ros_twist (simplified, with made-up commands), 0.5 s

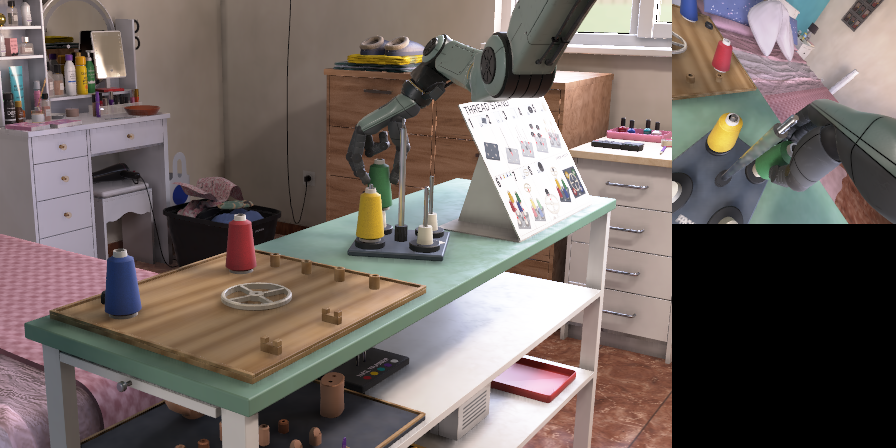R 649 -367 132, 0 -1 -100, 89 46 0, 35, tips 20 27 149, 31 81 150, 9 82 150, -13 52 67. Base. Camera -245 1083 464, 55 -80 -25, -82 -57 1

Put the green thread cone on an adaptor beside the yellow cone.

twist: {linear: {x: -0.001, y: 0.001, z: -0.012}, angular: {x: 0.00, y: 0.00, z: 0.00}}
gripper: {position: 0.021}
thumb: {thumb_x: 0.000, thumb_y: 0.000, thumb_z: 0.000}
index: {index_x: 0.000, index_y: 0.000, index_z: 0.000}
middle: {middle_x: 0.000, middle_y: 0.000, middle_z: 0.000}
ring: {ring_x: 0.000, ring_y: 0.000, ring_z: 0.000}
cmd_vel: {linear: {x: 0.000, y: 0.000}, angular: {z: 0.000}}
